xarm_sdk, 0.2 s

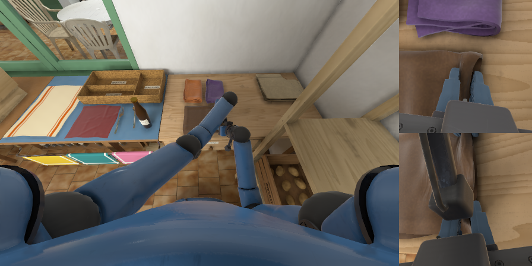R 548 -128 822, 66 22 -72, 16 -98 -15, 18. L 693 -127 821, 50 8 -86, -12 -98 -16, 19. Base. Head 0 58. Camera 99 0 1483, 53 0 -85, 0 -100 0
right.set_servo_cartesian([547.7, -128.2, 822.3, -168.0, -42.6, 1.1])
right.set_gripper_position(165)
left.set_servo_cartesian([693.2, -127.1, 821.5, -169.7, -28.9, -11.9])
left.set_gripper_position(172)
base.move(0.0, 0.0, 0.0)
head.move(0.0, 58.0)

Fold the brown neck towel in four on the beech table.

right.set_servo_cartesian([547.9, -124.3, 819.9, -168.0, -42.5, 1.1])
right.set_gripper_position(120)
left.set_servo_cartesian([694.4, -123.2, 820.1, -169.7, -28.9, -11.8])
left.set_gripper_position(118)
base.move(0.1, 0.0, 0.0)
